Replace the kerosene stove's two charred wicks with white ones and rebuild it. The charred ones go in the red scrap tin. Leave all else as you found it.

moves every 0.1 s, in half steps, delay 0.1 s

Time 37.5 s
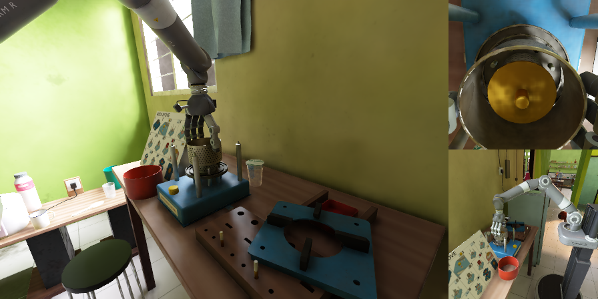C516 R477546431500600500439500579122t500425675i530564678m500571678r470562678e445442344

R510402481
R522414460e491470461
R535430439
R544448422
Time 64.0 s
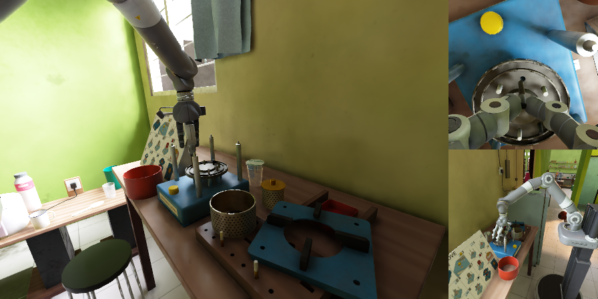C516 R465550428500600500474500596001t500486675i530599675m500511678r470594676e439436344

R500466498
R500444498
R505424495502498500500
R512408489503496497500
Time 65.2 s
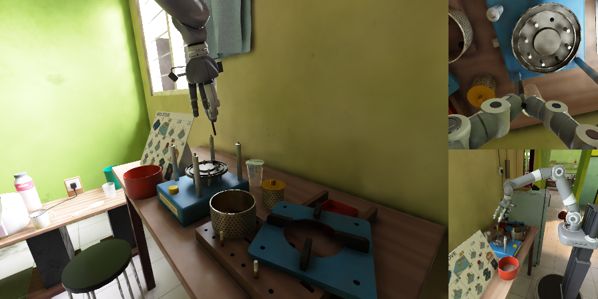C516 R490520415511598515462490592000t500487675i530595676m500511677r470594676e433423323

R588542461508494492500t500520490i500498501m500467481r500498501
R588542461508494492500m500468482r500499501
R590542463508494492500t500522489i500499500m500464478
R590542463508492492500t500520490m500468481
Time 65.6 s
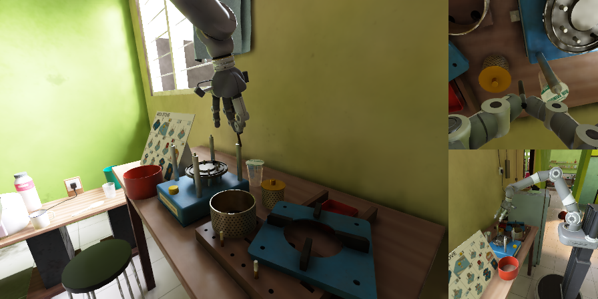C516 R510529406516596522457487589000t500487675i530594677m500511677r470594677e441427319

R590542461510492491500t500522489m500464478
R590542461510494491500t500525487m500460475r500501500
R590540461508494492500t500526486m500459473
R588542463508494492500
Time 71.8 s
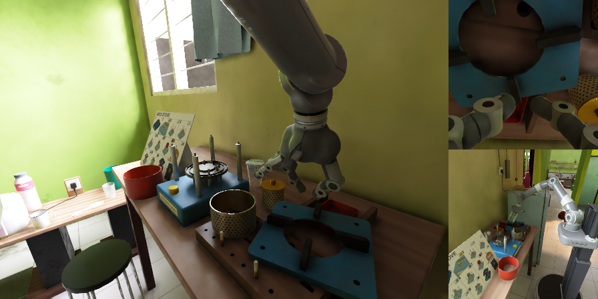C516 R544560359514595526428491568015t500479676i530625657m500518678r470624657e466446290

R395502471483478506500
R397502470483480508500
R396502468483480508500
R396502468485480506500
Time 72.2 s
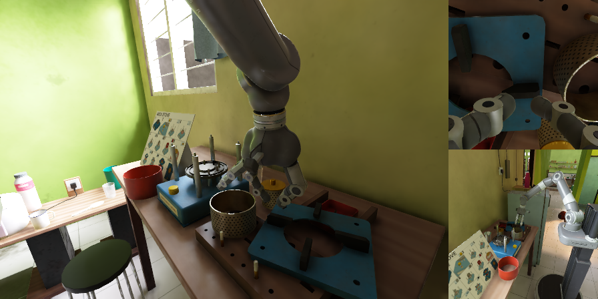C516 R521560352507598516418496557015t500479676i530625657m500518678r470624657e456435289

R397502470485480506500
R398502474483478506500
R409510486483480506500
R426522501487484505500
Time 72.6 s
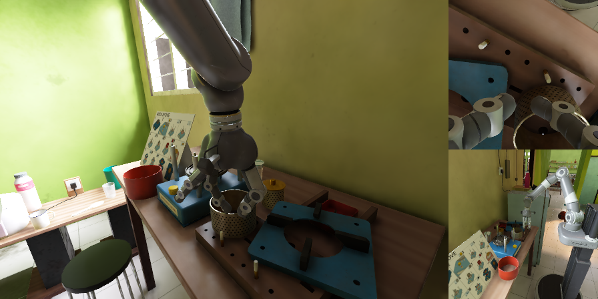C516 R498561345502600505410500544015t500479676i530625657m500518678r470624657e445426291

R463534527491490504500
R498538546497496503500
R512532542
R510518526
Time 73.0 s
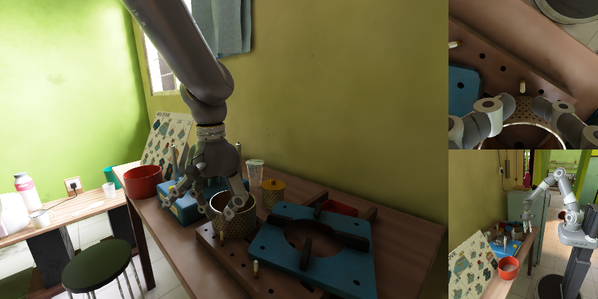C516 R492568351500600500408500538015t500479676i530625657m500518678r470624657e447427297

R503506512
hold
hold
hold
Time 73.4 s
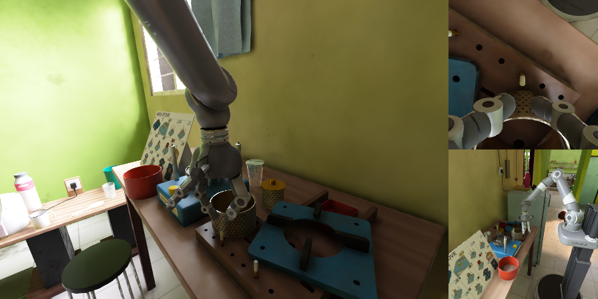C516 R493569354500600500408500538015t500479676i530625657m500518678r470624657e450430300

R500506498
R499514494
R498524490
R495532489
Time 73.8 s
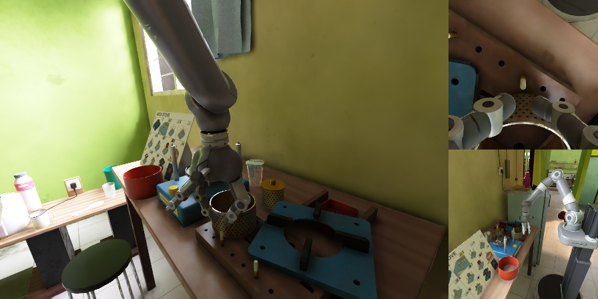C516 R493572353500600500408500538015t500479676i530625657m500518678r470624657e451430300

R496536493
R500534498
R500526500
R500518500
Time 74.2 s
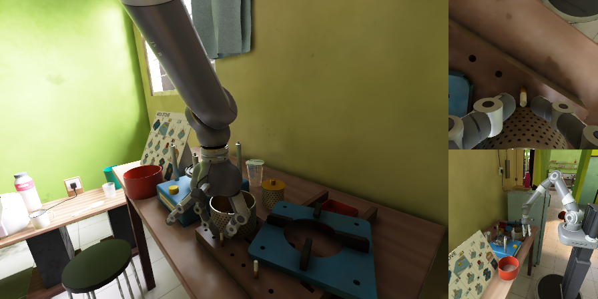C516 R492579352500600500408500538015t500479676i530625657m500518678r470624657e455433301

R500508500
R500502500
hold
Rt500504500m500496500
Rt500505500m500495500
Rm500495500
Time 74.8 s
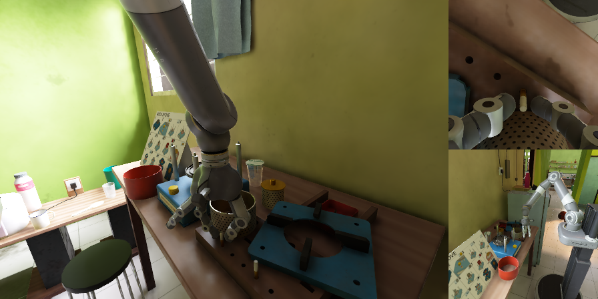C516 R492581352500600500408500538015t500480676i530625657m500518678r470624657e456435302

Rt500505500m500495500
Rt500505500m500495500
Rt500502500m500498500
Rt500509496i500497503m500484493r500497503
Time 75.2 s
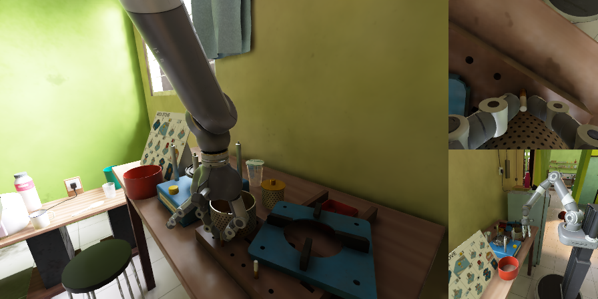C516 R492581352500600500408500538005t500485676i530625657m500513679r470624657e456435302

Rt500520490i500493506m500468482r500493506
Rt500528484i500493506m500458472r500493506
Ri500492506r500492506
Rt500527485i500492506m500458473r500492506
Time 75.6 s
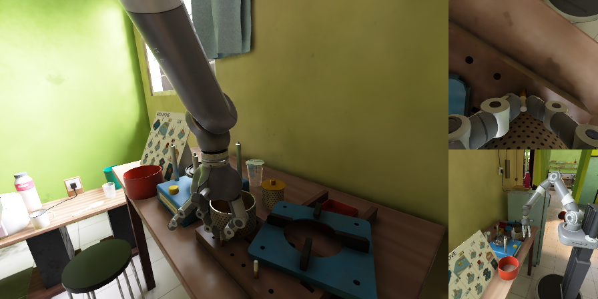C516 R492581352500600500408500538001t500486675i530621661m500511678r470621661e456435302

Ri500492506r500492506
Ri500492505r500492505
R500498500i500492505r500492505
R500490500i500492505r500492505
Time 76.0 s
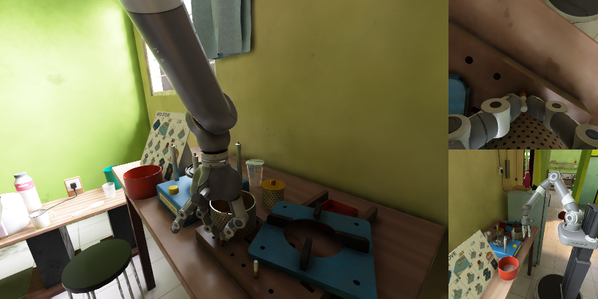C516 R492581352500600500408500538000t500487675i530612667m500511677r470612668e456435302

R500478500i500492505r500492505
R500460498
R498444500
R491432506500504500500
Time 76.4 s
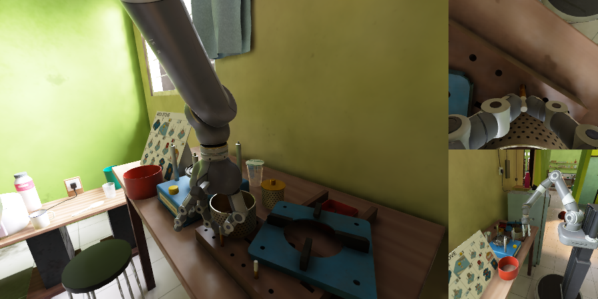C516 R492576352500600500408500538000t500487675i530601674m500511677r470601674e453432300

R484426512500510500500e454466488
R475418518500514502500e444464490
R471410525500516502500e436462498
R469408534500518502500
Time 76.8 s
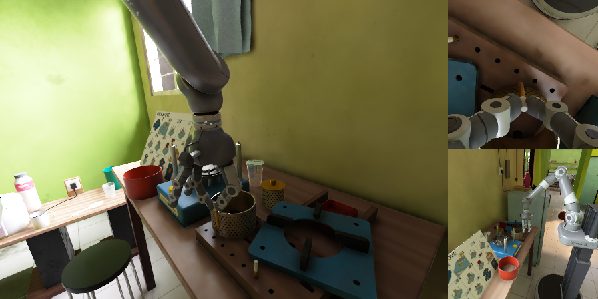C516 R490562353500600501410500543000t500487675i530600675m500511677r470600675e442424298

R469414542500518502500
R470424550500522502500
R475432559501526504500
R475442571501528504500
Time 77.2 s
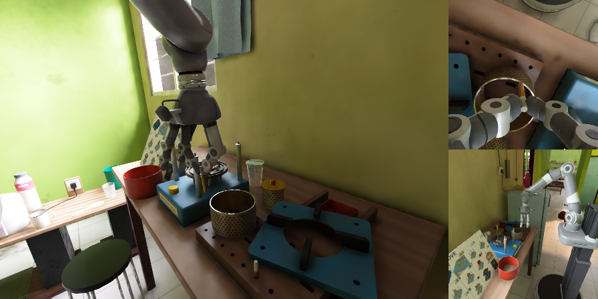C516 R482540363500600502418499557000t500487675i530600675m500511677r470600675e428417300

R476452582502532502500
R475456588502532502500
R476456592502532502500
R478458591502530502500
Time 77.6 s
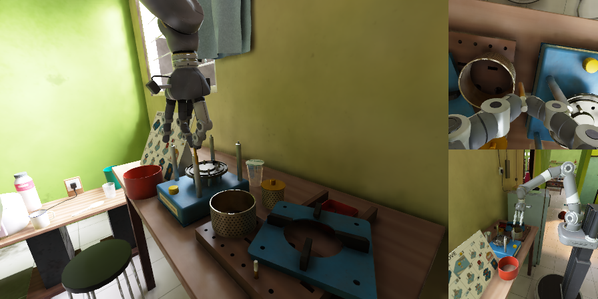C516 R477529380499600503434497575000t500487675i530600675m500511677r470600675e426416306

R477460589503530503500
R476460590503530503500
R476460590502530502500
R478468583502532502500
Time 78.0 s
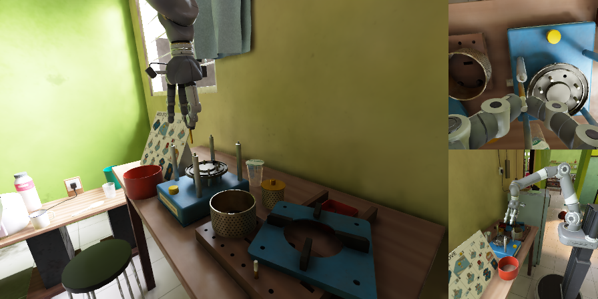C516 R472520398498600504451495587000t500487675i530600675m500511677r470600675e429419314

R480484574502532502500
R483520570502520500500
R485552567502508500500
R489578552e537538543
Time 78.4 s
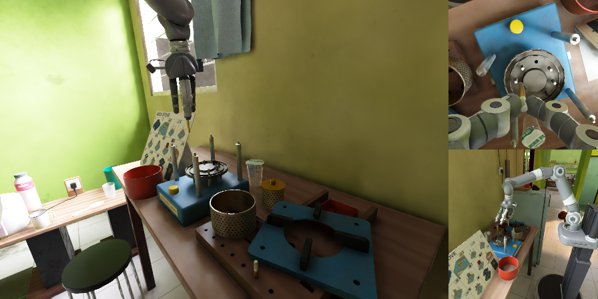C516 R467517418498600505473494596000t500487675i530600675m500511677r470600675e433423325

R494590534
R496584519502498500500
R496574511
R499568504
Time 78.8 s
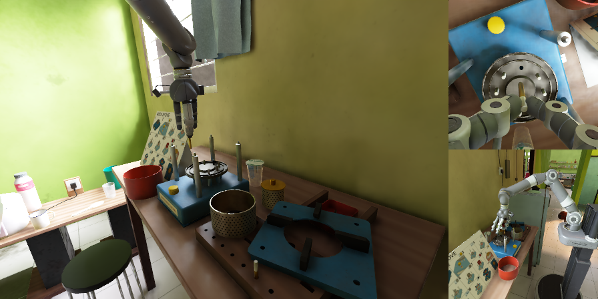C516 R465535427498600505474494597000t500487675i530600675m500511677r470600675e440432334

R500562500
R500544500
R500528498
R500512498t500522489i500498501m500464479r500499500
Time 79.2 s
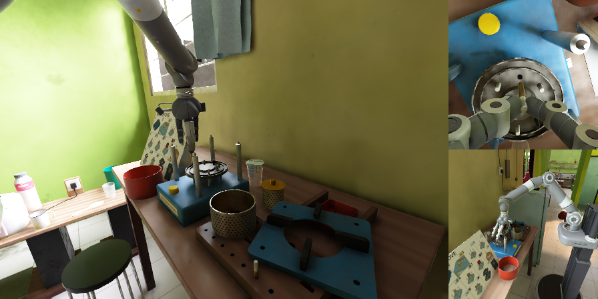C516 R465548428498600506474494596000t500487675i530600675m500511677r470600675e443436338

Rt500517493i500496502m500471485r500497501
Rt500511495m500479490r500497501
R500500500i500498501r500497501
R500502500t500512495r500497501
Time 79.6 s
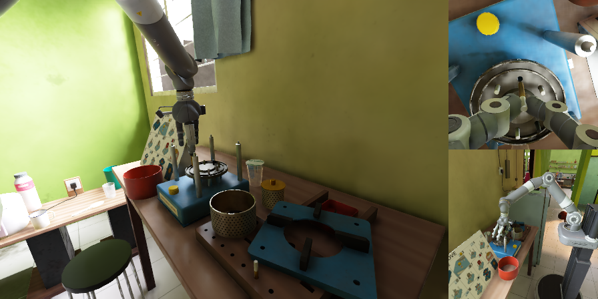C516 R465549428498600506474494596001t500487675i530597676m500511678r470597676e443436338

R502508500
R502516500502500500500i500501499
R502520500
R502520500
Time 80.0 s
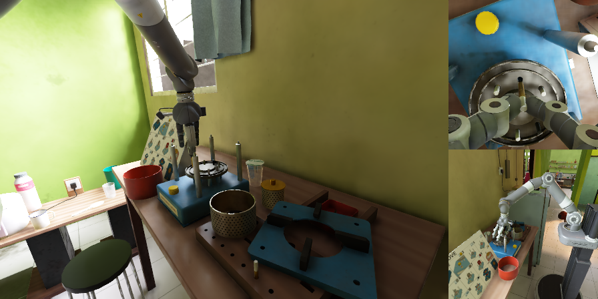C516 R465551428499600507474493596001t500486675i530597676m500511678r470594677e444437338

R500518500i500499500
R498514500
Ri500497501
R500502498
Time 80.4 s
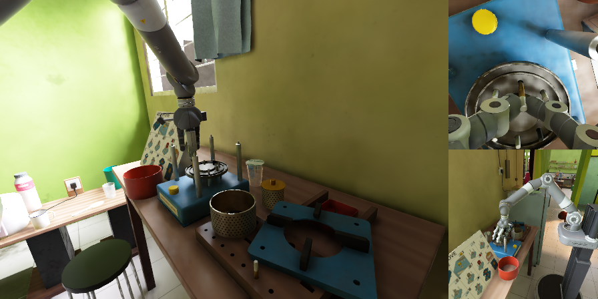C516 R465555428499600507474493596001t500486675i530596676m500511678r470594677e445438339

hold
hold
R500506500
R500516500502500500500
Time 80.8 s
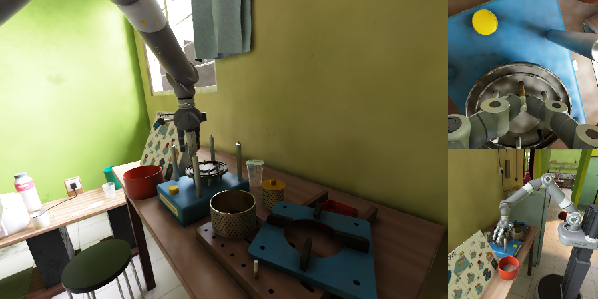C516 R465556427499600507474493596001t500486675i530594676m500511678r470594677e445438339

R500524500
R500534500t500515493m500475487
R500538502500500498500t500516493m500478488
R498528500t500511495i500499501m500484492r500499500
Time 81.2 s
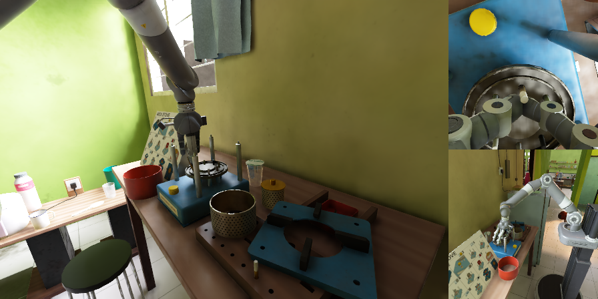C516 R465560427499600508474492596000t500489674i530594676m500505675r470594677e446440340

R496522499t500498501i500530481m500503502r500530480
R498520498t500501500i500522488m500499500r500522487
R498516498500500498500t500498501m500503501
Rt500496501i500499500m500505501r500501500
